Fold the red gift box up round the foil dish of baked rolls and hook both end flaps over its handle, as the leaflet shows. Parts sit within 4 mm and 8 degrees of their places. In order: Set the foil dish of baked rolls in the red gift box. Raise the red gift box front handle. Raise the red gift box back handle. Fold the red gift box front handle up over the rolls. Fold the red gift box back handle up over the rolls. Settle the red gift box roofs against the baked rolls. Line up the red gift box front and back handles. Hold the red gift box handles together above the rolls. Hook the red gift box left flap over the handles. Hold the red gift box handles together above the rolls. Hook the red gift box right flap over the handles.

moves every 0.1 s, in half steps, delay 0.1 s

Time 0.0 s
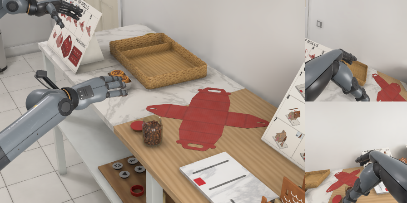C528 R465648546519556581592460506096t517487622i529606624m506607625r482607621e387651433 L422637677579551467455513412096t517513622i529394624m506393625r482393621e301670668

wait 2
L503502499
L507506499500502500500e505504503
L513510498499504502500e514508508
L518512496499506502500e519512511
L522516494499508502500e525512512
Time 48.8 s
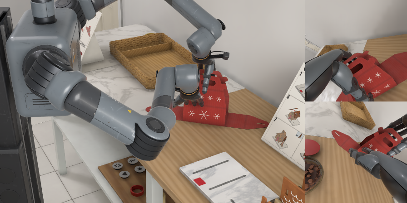C528 R530702592496599485526515595047t571587586i534646592m506656597r478647593e498652491 L550683625500600497475497403096t517513622i529394623m506393624r482394621e489592658

hold
hold
hold
Lt500497501i499508502m500503500r500503500
L499500502t500492502i499514502m500509500r501509500
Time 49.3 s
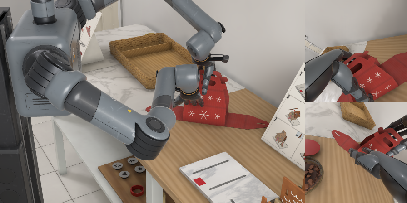C528 R530702592496599485526515595047t571587586i534646592m506657597r478647593e499652491 L550683625500600500475500403096t517513622i529394623m506393624r482394621e490592656

L498500503t500489501i498516501m500512500r501512500
L498500503503502499500t500489501i499512500m500512500r501512500
R500500500 L500498504t500488500i500496500m500512500r501512500
R502500497m500500499 Lt500488500m500512500r501512500
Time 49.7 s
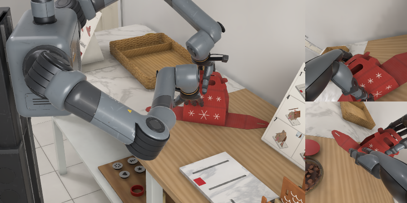C528 R530702592496599485526515595047t571587586i534646592m506656597r478647593e499652491 L550683626500600501474501403079t517502624i528410625m506404624r483405621e490592657

R508498482 L499500502503500499500t500488500m500512500r501512500
R515498465e495488472 L499500502t500489500m500512500r501512500
R523496451e492484461 L499500502t500489500m500512500r501512500
R526496441m500503495 Lt500490500m500512500r501512500
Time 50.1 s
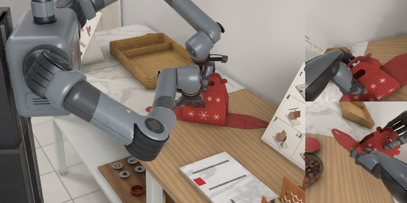C528 R532702588496599485526515595046t571587586i534646592m506654600r478647593e498651488 L550683627501600502474502404062t517489624i528402625m506419625r484420621e490592656

R528496438500500500500m500503496 L499500502t500491500m500512500r501512500
R527496440 Lt500491500m500511500r500505500
R526494446500502500500m500502497 Lt500491500m500505500r500505500
R523498455500506500500 L501500503503502499500t500498499i500503500m500501499r499489500
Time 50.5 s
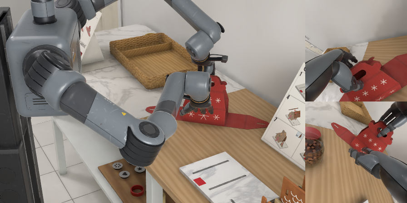C528 R538700575496599486526515595047t571587586i534646592m506655599r478647593e495648479 L550683627501600502474502404045t517479624i528402625m506432625r486433621e490592657

R521500471499512502500 Lt501487496i499510501m500503497
R517502482498516503500 L500500500500500500500t503477492i499517502m500507497
R516502488497516501500 Lt503475491i499516501m500509496
R515502490497516501500 L501498503t502480493i499515499m500513496r500501500
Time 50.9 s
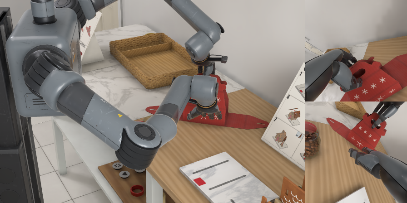C528 R543700568494599486534515593046t571587586i534646592m506654601r478647593e493647475 L550683627501600503473503404030t517469621i527411626m506433624r485423621e490592656

R513502489497518501500 Lt500490497m500514496r500505500
R513502489497518501500 Lt500490498i499511497m500518495r501509500
R513502489497516501500 L500500500t500490498i499509498m500516496r501511500
R512502491497514501500 Lt500489497m500514496r501509500
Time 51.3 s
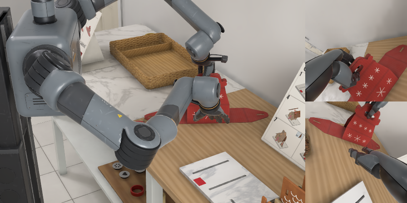C528 R546701565491598485545518587046t571587586i534646592m506654601r478647593e493648475 L550683627501600503473503404003t519455618i526427625m506443622r485426621e490592657

R512500491497514501500 L499500502t499492498i500502499m500513496r501508500
R512500491497516501500 Lt498496500i500499500m500509498r501506500
R512502491497516501500 Lt498500501i500496500m500507498
R511506492498512499500 L500502500t497503502i501495501
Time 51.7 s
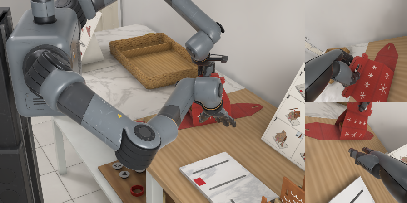C528 R549701563489598484555520581046t571587586i534646592m506654601r478647593e493648475 L551683628501600503473503404000t519454620i526432623m506447624r486437621e490592657

R509512496500508500500 Lt497505502i501494501m500506497
R507518499 Lt498505502i501494501m500505498
R503524502500502500500 L498504499t498504501m500504498
R503526504 Lt499504501i500497500m500503499
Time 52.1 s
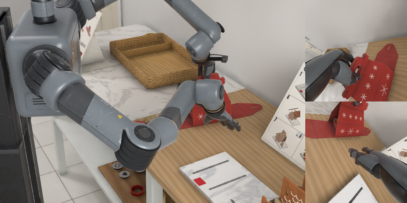C528 R551704562487598484560520577046t571587586i534646592m506654601r478647593e493649476 L551683628501600503473503404005t518458622i526425624m506448625r486439621e490592657

R503526504 L497504501i500498500m500502499
R503526504 Li500498500m500501500
R504526505 L498506499
R504524505 L498506499t499503500
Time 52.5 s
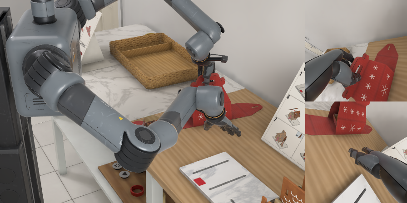C528 R551710563487598484561520577046t571587586i534646592m506654601r478647593e493651478 L551684628501600503473503404009t518460623i526422625m506449625r486439621e490592657

R503520504 Li500499500
R501516503
L500504500t499502501
hold
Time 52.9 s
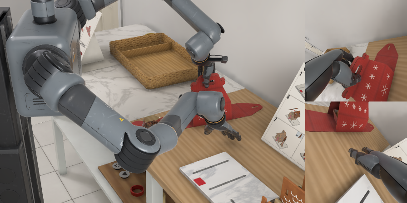C528 R552714564487598484561520577046t571587586i534646592m506654601r478647593e493653479 L551684628501600503473503404011t517462623i527421625m506449625r486439621e490592657

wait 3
Lm500501500
Lm500499500r500499500
Lt500501500i500498500m500498500r500498500
Lt500502500i500497500m500497500r500497500
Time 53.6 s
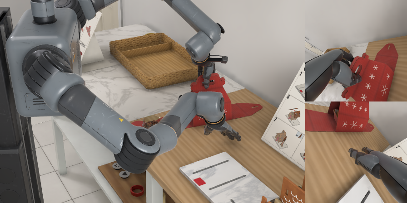C528 R552714564487598484561520577046t571587586i534646592m506654601r478647593e493653479 L551684628501600503473503404013t517463623i527420625m506448625r486439621e490592657

Lt500503500i500496500m500497500r500497500
Lt500509500i501494500m500493500r499493500
Lt499513500i500496500m500489499r499493500
Lt499513499i500499500m500482498
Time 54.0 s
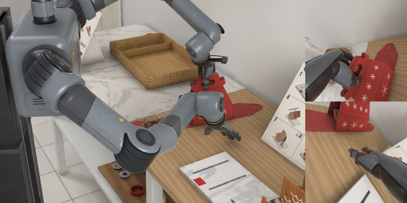C528 R552714564487598484561520577046t571587586i534646592m506654601r478647593e493653479 L551684628501600503473503404024t518469624i527415625m506442625r486433621e490592657

Lt499510499i500502500m500483498
Lt500504500i500504500m500491500
L500500500500498500500t500499501i500505500m500500501
L500500500500494500500t500496501i499509500m500503501
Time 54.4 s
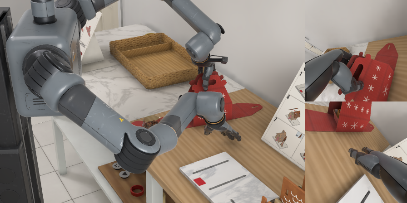C528 R552714564487598484561520577046t571587586i534646592m506654601r478647593e493653479 L551684628501600503473503404044t517481623i527416625m506425624r485430621e490592657

L500500500500484500500i499512500m500504500
L501498498500474500500t500497499i500502500m500501500r500499500
L502498497500468500500t501487497i500503499m500502499
L504500497500466500500t502476493i499509498m500508498r500500499
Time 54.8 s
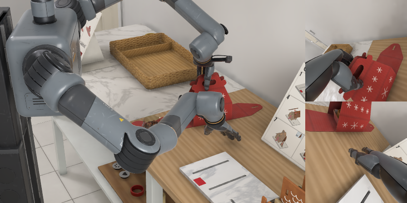C528 R552714564487598484561520577046t571587586i534646592m506654601r478647593e493653479 L551684628500600503488503401034t517476623i526424625m506429624r485429621e492594655

L503500499500466500500t502476493i499512498
R500500500 L503498499500466500500t501485495r500503500
L503498499501466498500t500498500i500505499m500503500r500505500
L501500498501466498500t499506504i500501500m500502501r500505500e511510481
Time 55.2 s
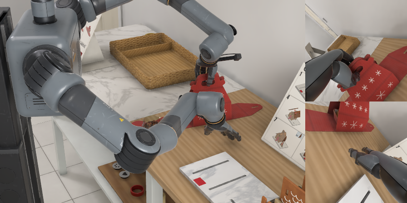C528 R552714564487598484561520577046t571587586i534646592m506654601r478647593e493653479 L551684627499600503514503401005t518455618i525432623m506436623r485430621e495597651

Re504492500 L501500498500472500500i500499501m500501501r500504500
L501500498500482500500t499507503i500498501r500503500
L500502500500490500500m500502500r500503500
Lt500504501r500503500
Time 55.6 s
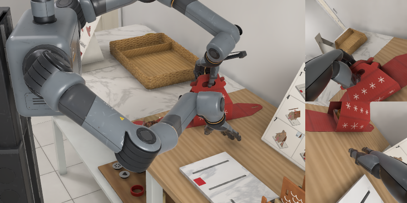C528 R552714564487598484561520577046t571587586i534646592m506654601r478647593e493652479 L552684627499600504532504405011t517461621i525432624m506435624r486436621e497599648

Lt500504501i500499500
hold
Lt500503501i500499500
Li500499500
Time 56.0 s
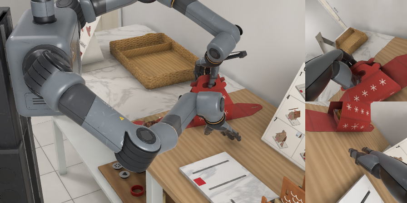C528 R552714564487598484561520577046t571587586i534646592m506654601r478647593e493652479 L552684627499600503533504406015t517465622i526431624m506437624r486437621e497599648

Lt499503501
hold
Li500499500
hold
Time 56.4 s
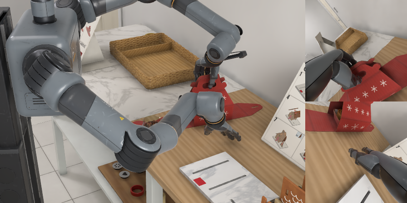C528 R552714564487598484561520577046t571587586i534646592m506654601r478647593e493652479 L552684627499600503533504406017t517466623i526430624m506437624r486438621e497599648

hold
R499492506500492500500
R497482514503484499500
R495472525505474498500
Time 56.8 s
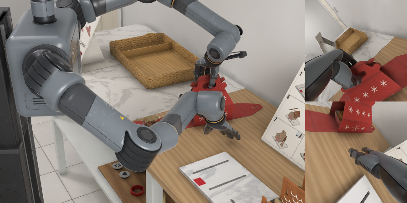C528 R552713565488598484558520579046t571587586i534646592m506654601r478647593e493652479 L552684627499600503533504406017t517467623i526429624m506437624r486438621e497599648

R494464531505466498500
R493460533505464498500
R493460533507464499500
R493462533507464499500
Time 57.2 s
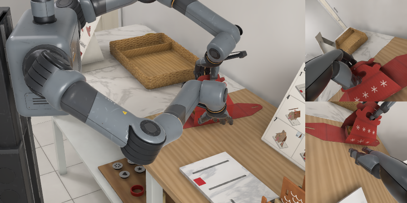C528 R551705571493599486536516592046t571587586i534646592m506654601r478647593e496649481 L552684627499600503533504406017t517467623i526429624m506437624r486438621e497599648

R496462532505462498500
R496460532506464497500
R493462533508464498500
R494472531505470498500
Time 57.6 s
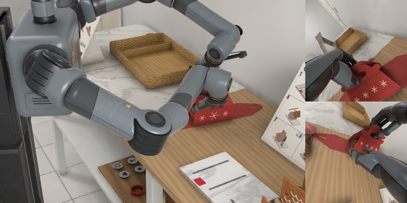C528 R550697579499599490509510599046t571587586i534646592m506654601r478647593e500645486 L552684627499600503533504406018t517467623i526429624m506437624r486438621e497599648

R493482533504476500500
R492502530502486501500
R492516526
R494520519
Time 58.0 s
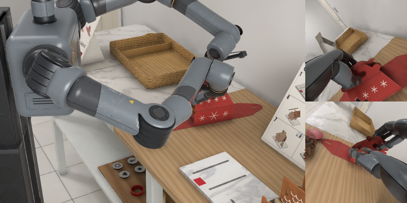C528 R548695586500600492494508599046t571587586i534646592m506654601r478647593e502644492 L552684627499600503533504406018t517467623i526429624m506437624r486438621e497599648

R495516513500500500500
R496510507
R497508505m500503496 L501500498
R498506503500500500500 Lt500509500i500501500m500492500r499491500
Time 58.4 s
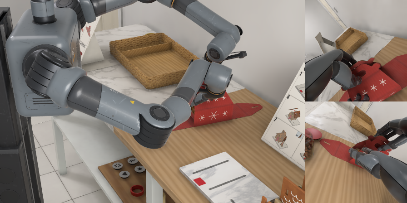C528 R547698588500600493494507600047t571587586i534646592m506655599r478647593e502646494 L552684627499600503533504406018t517468623i526429624m506437624r486438621e497599648

Rm500502497 Lm500491500r499490500
Rm500500499 Lm500491500
Lm500495500r500497500
Rm500500499 Lm500500501r500501500
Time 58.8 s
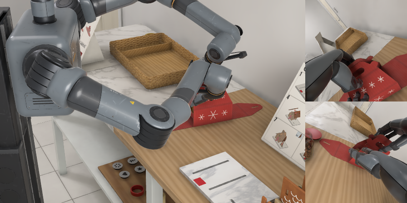C528 R547698589500600493494507600047t571587586i534646592m506656597r478647593e502646494 L552684627499600503533504406031t517476623i526430624m506428624r485428621e497599648

Rm500501497 Lm500502500
L501500498m500503500
Rm500502496 L502502497i500501501
Rm500502495 L501502494
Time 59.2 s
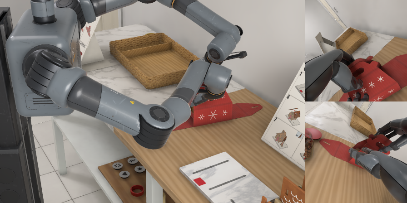C528 R547698589500600493494507600047t571587586i534646592m506656598r478647593e502646494 L552684627499600503533504406031t517476623i526429624m506429624r485429621e497599648

Rm500503494 L502502492m500501500
Rm500504492 L503504490
R500500500m500504492 L503504490
R502498497m500504491 L502504492i500502499m500501500
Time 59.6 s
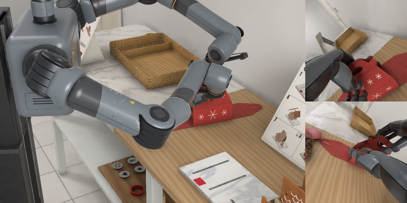C528 R547698589500600493494507600048t571587586i534646592m506657596r478647593e502646494 L552685625499600503533504406031t517476623i526429625m506429625r485429621e498600646

R501494494m500504492 L501502494
R502492492m500504492 L502502497m500501500
R504490489m500503492 L502500497
R505484482
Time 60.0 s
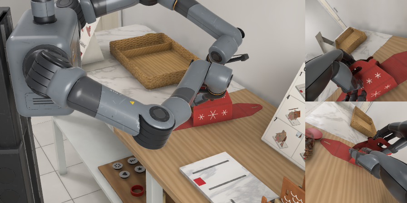C528 R547697587500600493494507600049t571587586i534646592m506660593r478647593e502646493 L553685624499600503533504406030t517476623i526431625m506430625r485429621e498601645

R508482474m500500497 L499500497
R509486468497508501500m500498505 Li500499500
R508492465497516501500m500495510
R505500466495526502500
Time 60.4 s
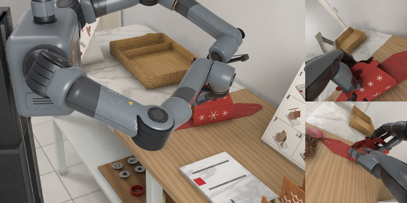C528 R549694581500600492498508600050t571587586i534646592m506661590r478647593e502644489 L553685624499600503533504406030t517476623i526430625m506430624r485429621e499601645

R502510469495532502500
R502514469495534502500
R503516467494536503500e488500473
R503516467492536502500e490496474
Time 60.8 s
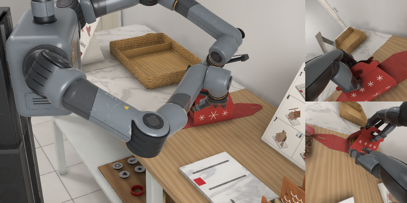C528 R550696574496599488522512597047t571587586i534646592m506656597r478647593e499645483 L553685624499600503533504406030t517477623i526430625m506430625r485429621e499601645

R502516469493534501500
R500516468493534501500
R503516467494536503500
R502520471495532502500
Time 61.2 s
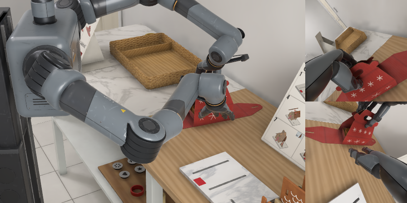C528 R550699566491598485547518587047t571587586i534646592m506656597r478647593e496645478 L553685624499600503533504406030t517477623i526430625m506430625r485429621e498601645

R504528477495526502500
R506544490495518502500
R506556501497508501500
R506554506
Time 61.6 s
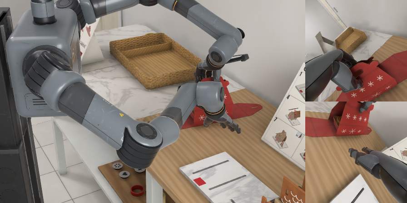C528 R551707563486598483561522576047t571587586i534646592m506656597r478647593e494648476 L553685624499600503533504406030t517477623i526430625m506430625r485429621e498601645

R503540506
R503520504501500498500
hold
R500500500
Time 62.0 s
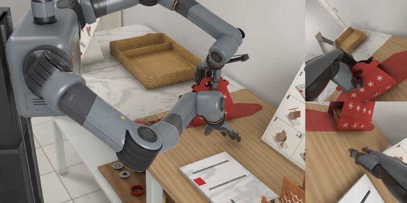C528 R552714564487598483561521576047t571587586i534646592m506656597r478647593e494652479 L553685624499600503533504406030t517477623i526430625m506430625r485429621e498601645

hold
Lt500498500i500502500m500503500r500503500
L499500502t500496500i500504500m500505500r500505500
L500498504i500504500
L499498506t500496500i500505500m500505500r500505500
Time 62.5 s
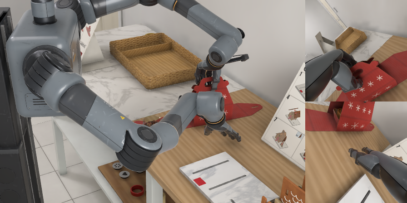C528 R552714564487598484561521576047t571587586i534646592m506656597r478647593e494652479 L553685624499600503533504406026t517475623i525432625m506433625r486433621e498601645

L496498507t500501500i500499500m500501500r500504500
L496498507t501489498i500505499m500503499r500504500
L497500505t502477492i499511496m500505497
L499500502t503470489i499516494m500508496
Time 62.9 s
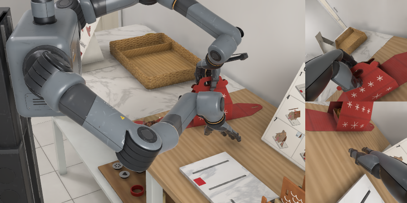C528 R552714564487598484561521576047t571587586i534646592m506656597r478647593e494652479 L552685625499600503533504406019t517471623i525436624m506436624r486437621e498600646

Lt502479492i499512496
L500498500t502491497i499510497m500506499r500503500
Lt501496499i499508498r500504498
Lt501498500i500504499r500504499
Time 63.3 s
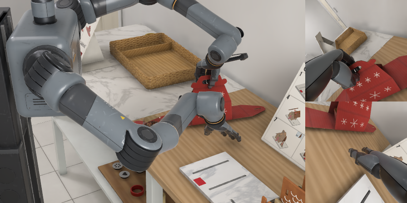C528 R552714564487598484561521576047t571587586i534646592m506656597r478647593e494652479 L552685626499600503533504406000t517457619i524443622m506441623r486439621e498600647

Lt500500501i500502500m500503500
Lt501492498i499508498m500505499r500501500
L498498499500502500500t502482492i499513495m500506497r500502499
L498498499500506500500t503480491m500506497r500502499
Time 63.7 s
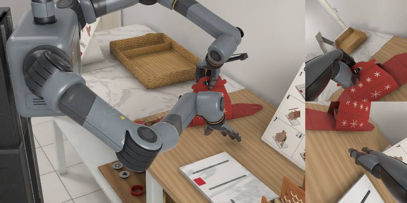C528 R552714564487598484561521576047t571587586i534646592m506656597r478647593e494652479 L552685626499600503533504406000t517460621i524444623m506443623r486442620e498600647

L500498500500508500500t503479491i499514495m500508497
L500498500500508500500
L498500499500508500500i499514494
L497496501500508500500t503478490i499516493m500509496
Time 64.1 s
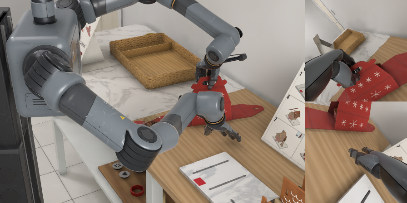C528 R552714564487598484561521576047t571587586i534646592m506656597r478647593e494652479 L552685625499600503527504404000t517459621i524445624m506444623r487443620e497600647

L498486503500512500500m500510496
L498474503500516500500
L495460504500522500500
L492454507500526500500
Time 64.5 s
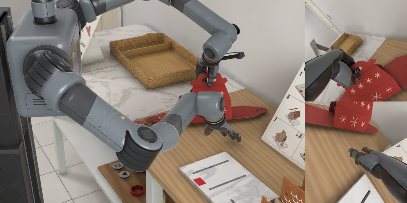C528 R552714564487598484561521576047t571587586i534646592m506656597r478647593e494652479 L552682626499600504517504401000t517459621i524445623m506445624r487443620e496597649

L492458507500530500500
L492468507499534502500
L493474508499536502500
L493478508500536500500
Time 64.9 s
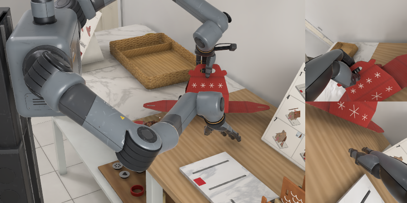C528 R552714564487598484561521576047t571587586i534646592m506656597r478647593e494652479 L550673628500600503492503400000t517459621i524445623m506445624r487443619e490590655

L493480508500536500500
L493484505500536500500
L494490503500536500500
L496496503500536500500m500510494
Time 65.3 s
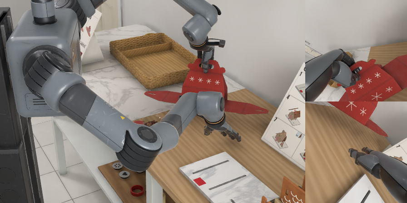C528 R552714564487598484561521576047t571587586i534646592m506656597r478647593e494652479 L549670629501600503465503406000t517459621i524445623m506445624r487443619e484586661

L497498501500536500500
L497498501500536500500
L496498503500536500500e474492522
L496498503500536500500
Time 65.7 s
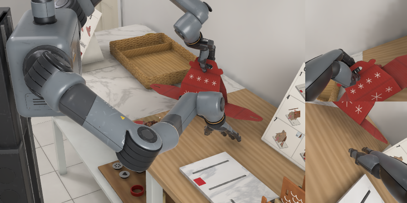C528 R552714564487598484561521576047t571587586i534646592m506656597r478647593e494652479 L549670630502600502441503420000t517459621i524445623m506445624r487443619e478585667

L497498501500534500500
L497500501500530500500
L497500501500522500500
L497498501500512500500
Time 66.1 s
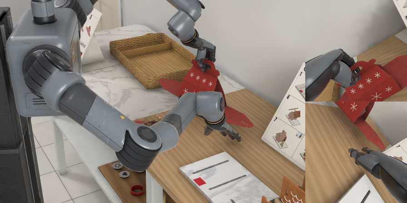C528 R552714564487598484561521576047t571587586i534646592m506656597r478647593e494652479 L548670630503600502423504436000t517459621i524445623m506445624r487443619e473584671

hold
hold
hold
R500500509500502500500 Lt503479490m500511494
R501502519500504500500
